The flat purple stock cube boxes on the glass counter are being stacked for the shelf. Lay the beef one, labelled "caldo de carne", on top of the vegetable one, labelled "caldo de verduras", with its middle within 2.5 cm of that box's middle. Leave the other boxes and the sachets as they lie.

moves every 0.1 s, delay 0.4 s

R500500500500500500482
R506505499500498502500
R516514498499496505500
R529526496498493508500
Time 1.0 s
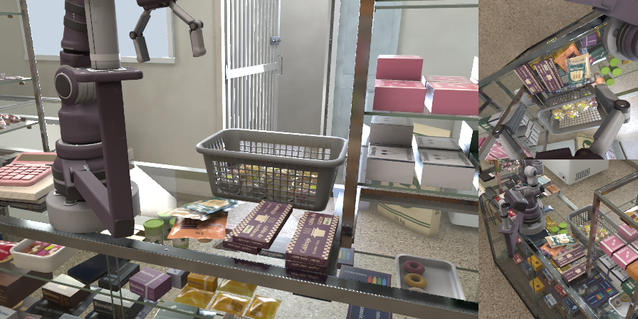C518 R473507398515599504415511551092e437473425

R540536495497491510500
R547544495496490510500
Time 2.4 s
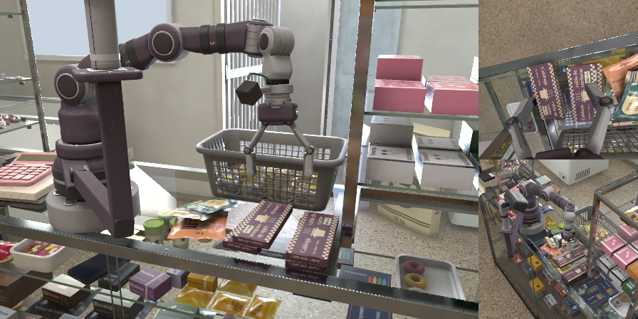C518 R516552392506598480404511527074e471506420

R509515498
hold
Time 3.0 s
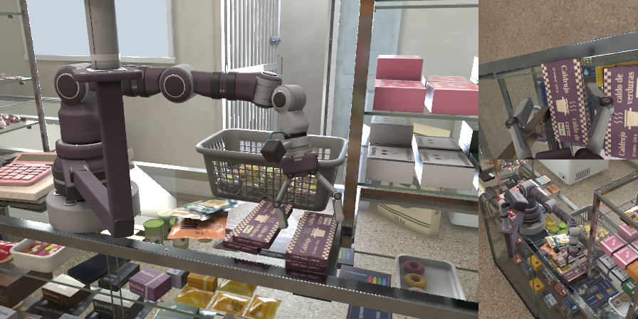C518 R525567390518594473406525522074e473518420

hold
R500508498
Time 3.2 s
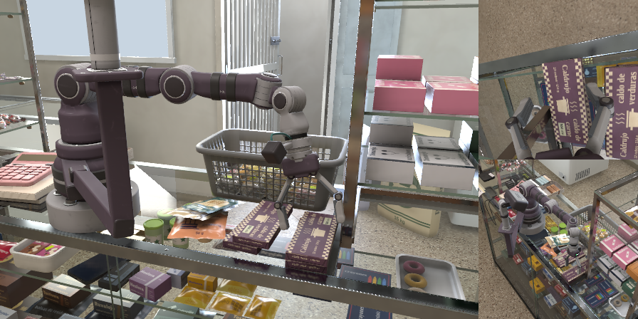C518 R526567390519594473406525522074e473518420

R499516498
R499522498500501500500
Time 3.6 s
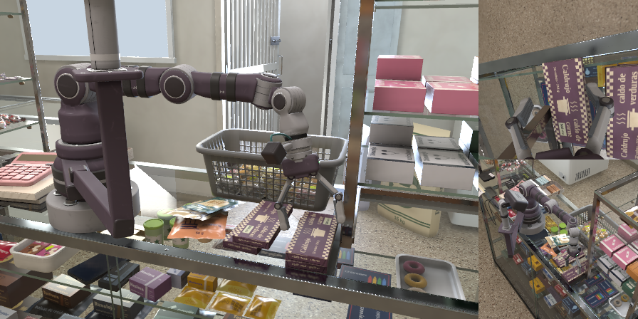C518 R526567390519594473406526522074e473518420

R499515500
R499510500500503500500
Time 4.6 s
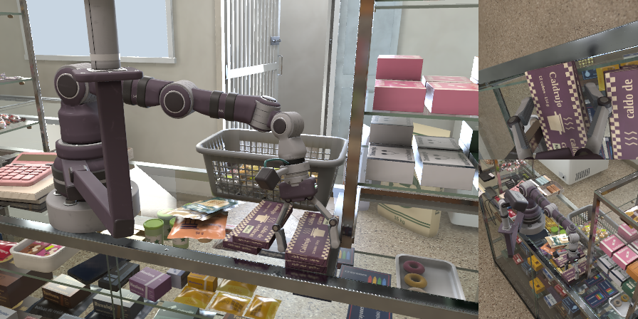C518 R524577390517594471409526532070e473524420

R500500500500500500460
R500500500500500500490
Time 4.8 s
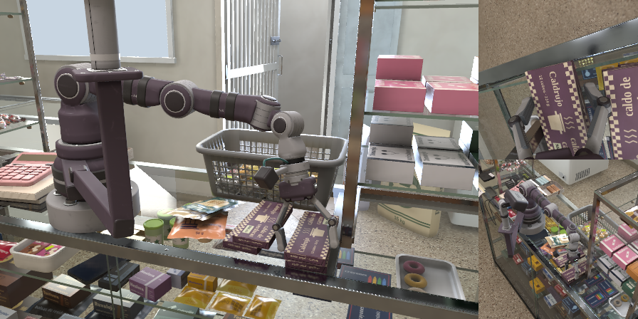C518 R524577390516594471409526532070e473524420

R500500500500500500490
R500501500500500500490
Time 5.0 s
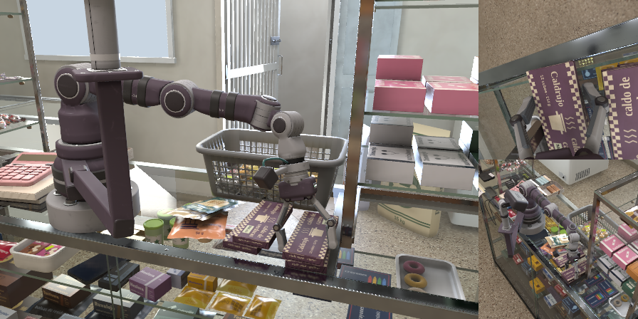C518 R524577390516594471409526533063e473524420

hold
hold
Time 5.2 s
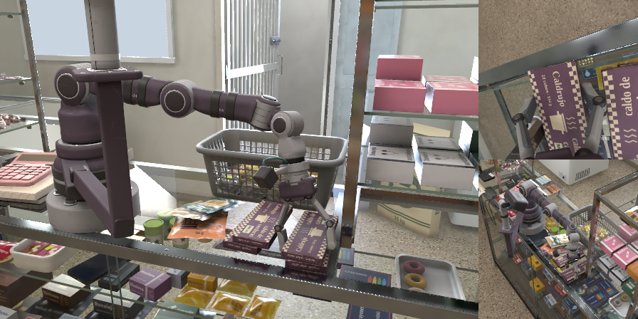C518 R524577390516594471409526533063e473524420

hold
hold
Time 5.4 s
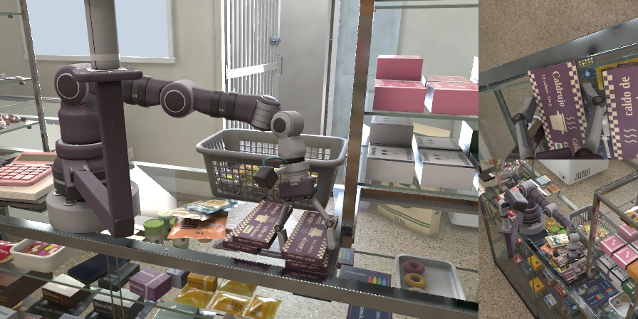C518 R524577390516594471409526533063e473524420

hold
R500493500
R499484500
R498475501e502483503
R496472502
R496479503
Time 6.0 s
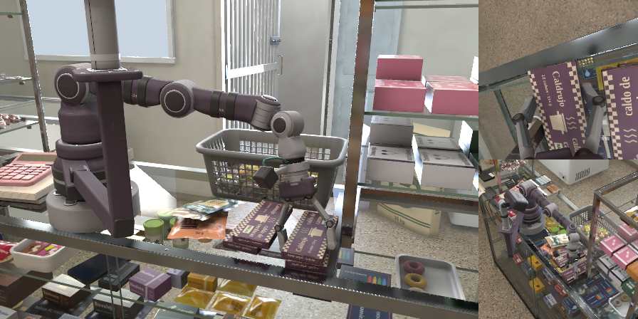C518 R524577390516594471409526533063e473524420

R497488502
hold
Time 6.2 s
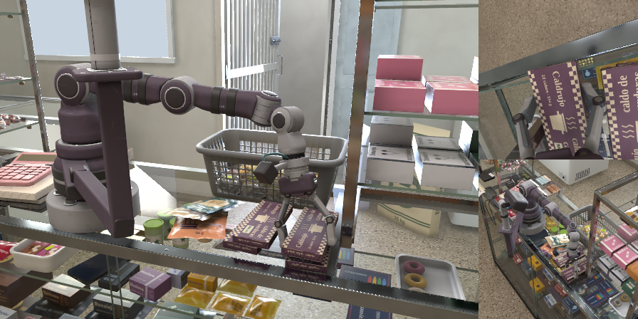C518 R524573390516594471409526533063e473521420

hold
hold
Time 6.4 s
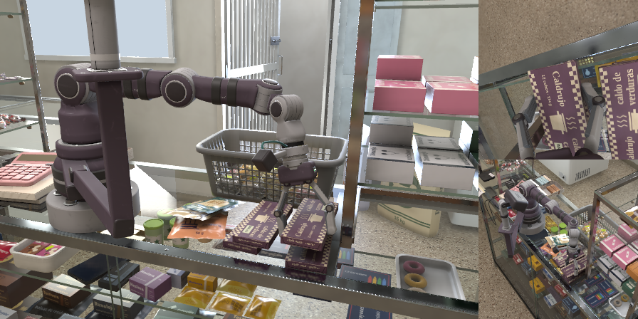C518 R523568390517594471409526533063e474518421

hold
hold
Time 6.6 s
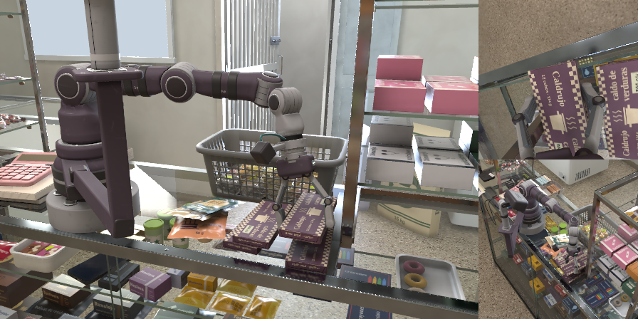C518 R523568391516594470409526533063e474518421

Re499492498
Re498487497
Re498485497
Re498486498
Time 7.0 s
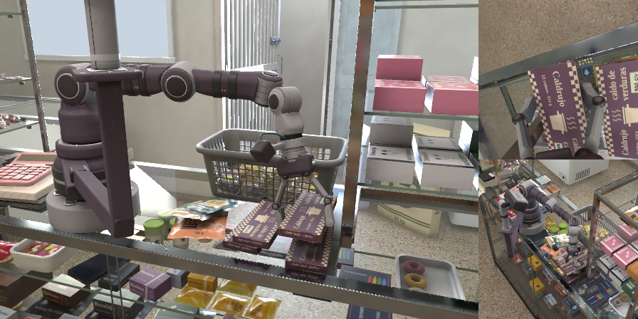C518 R523567391516594470409526533063e474517421

R497499502
R488499507
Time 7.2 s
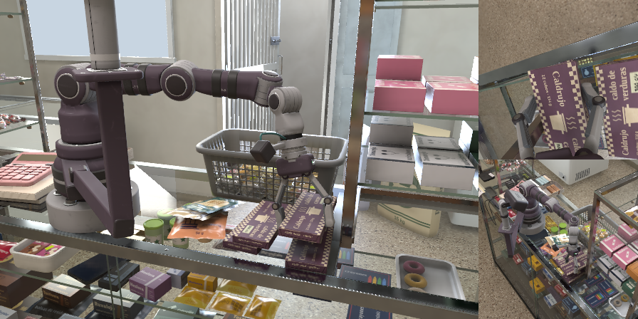C518 R523567391516594470409526533063e474517421

R478497514e488459496
R468497521e482452496
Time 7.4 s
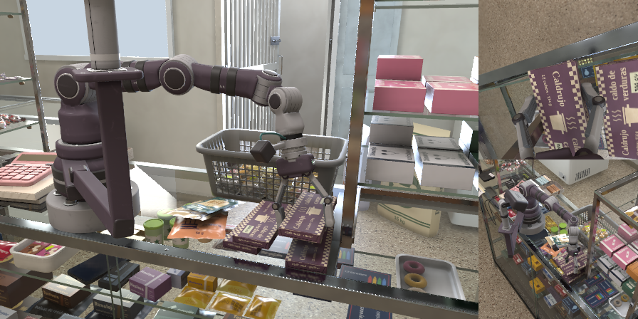C518 R523567391516594470409526533063e473513420

R459498526
R457502527500499501500
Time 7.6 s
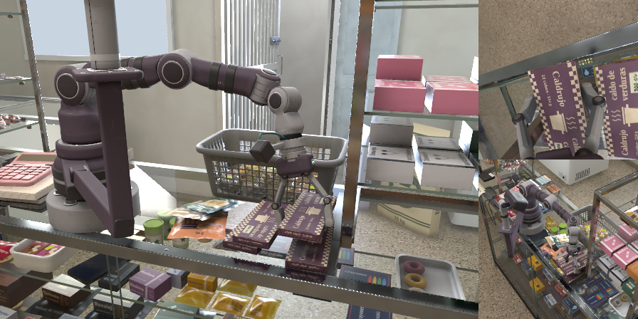C518 R522567391516594470409526533063e472510419

R462507523
R473512516
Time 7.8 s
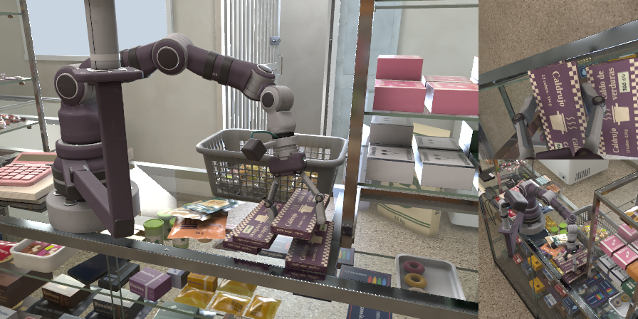C518 R518567394517594470409526533063e470502419

R485515509
R494515504
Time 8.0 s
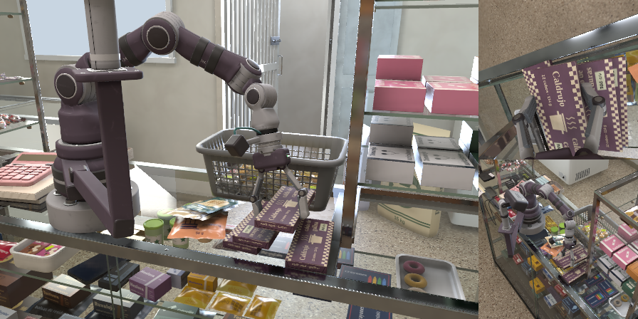C518 R511567398517594470409527533063e466495418

R499512501
R500508500
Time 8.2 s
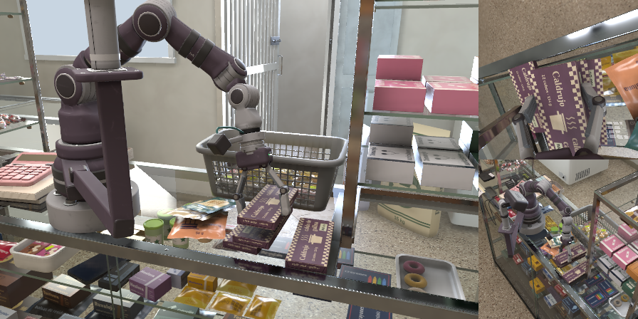C518 R505568402517594470409526532063e464492418

hold
hold
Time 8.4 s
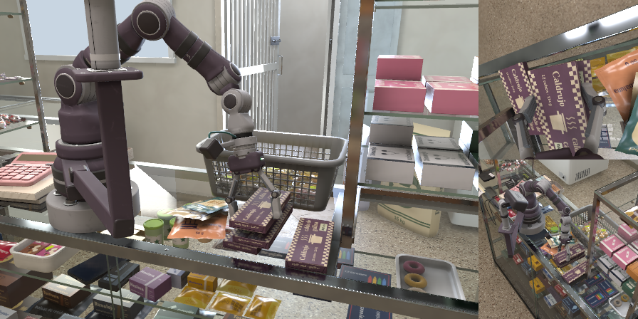C518 R504571402516594470409526532063e465493418

hold
R500500500500500500513
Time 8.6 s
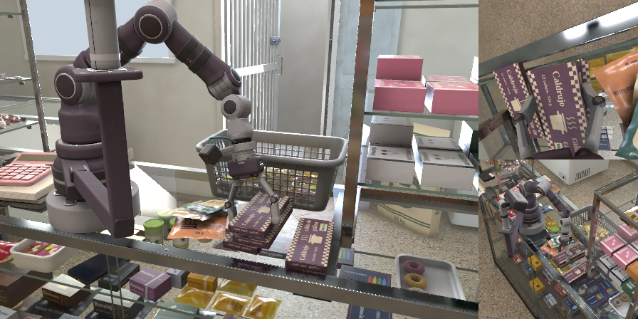C518 R504573402516594470409525532063e465494418

hold
hold
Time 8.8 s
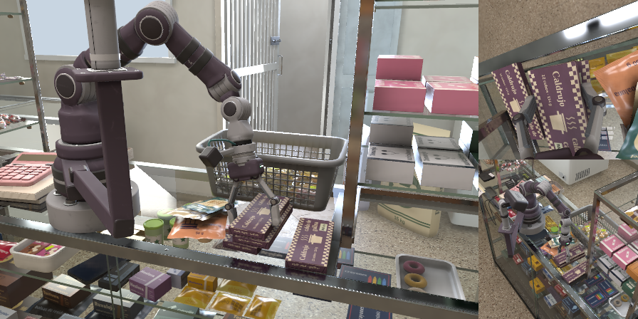C518 R504573402516594471409526532063e465494418

hold
hold
hold
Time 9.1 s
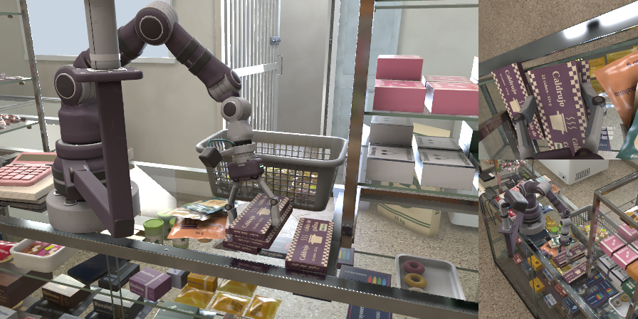C518 R504573402516594471409526532063e465494418

hold
R499493500
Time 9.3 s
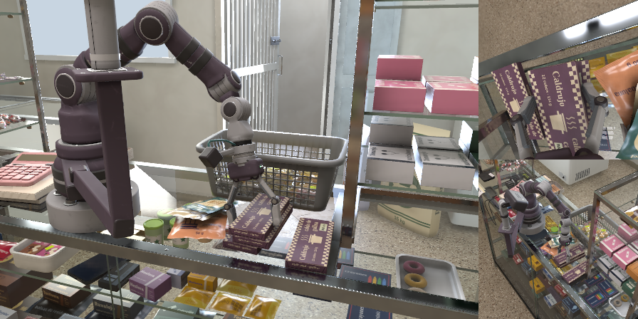C518 R504573402516594471409526532073e465494418

R497482501500500500516
R493467503
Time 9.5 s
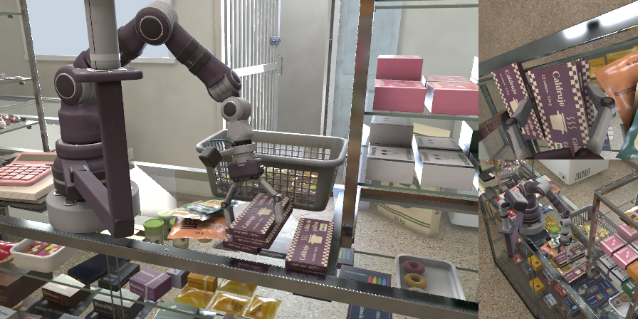C518 R504573402516594471409526532076e465494418

R488454505
R484448506
R482449506
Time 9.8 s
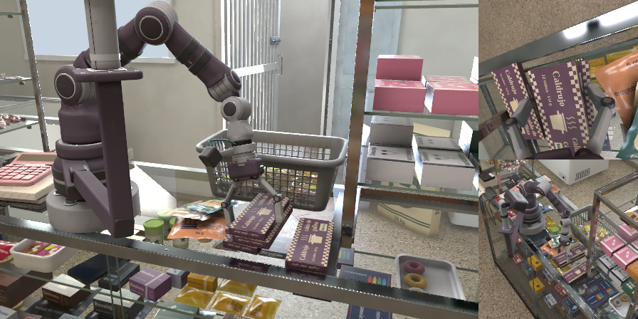C518 R504572402516594471409526532076e464493418

R485461505
R491477503
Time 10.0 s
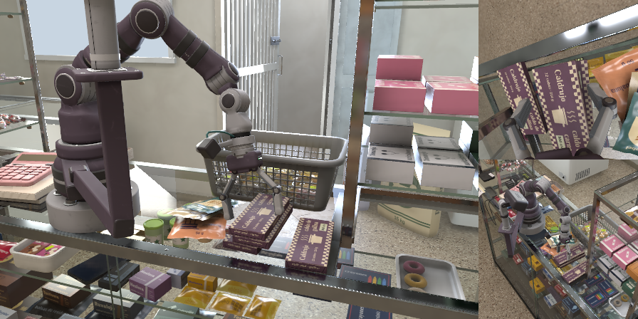C518 R503566403516594471409526532084e461488419

hold
hold
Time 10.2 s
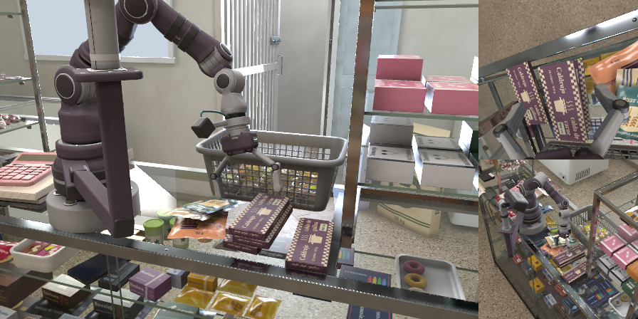C518 R500557404517594471409526532092e455482421

hold
hold
